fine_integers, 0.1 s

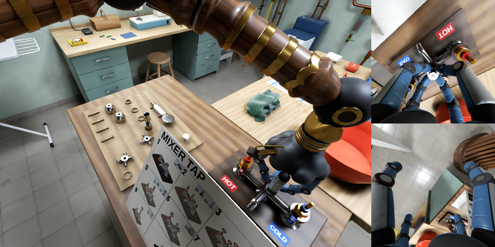R 558 -416 323, 0 0 -100, 0 100 0, 195, tips 0 -110 179, 109 0 179, 0 109 179, -109 0 179. L 777 138 116, 0 0 -100, -41 91 0, 25, tips 0 21 178, 21 0 179, -1 -23 178, -23 0 178. Base. Camera 439 43 569, 32 62 -71, 91 -41 4
55752,-41580,32271,2,-31395,26,19540,0,-10959,17893,10939,2,17899,0,10940,17898,-10939,2,17899,77652,13818,11569,-6537,30711,27,2498,0,2137,17815,2091,32,17861,-66,-2321,17827,-2266,-11,17828,0,0,0

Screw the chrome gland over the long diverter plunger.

55753,-41581,32270,1,-31395,16,19540,0,-10955,17894,10935,2,17900,0,10935,17900,-10935,2,17900,77606,13833,11056,-6540,30705,28,1037,0,1081,17277,305,-243,16867,64,-530,16844,-892,107,17119,-4,8,2
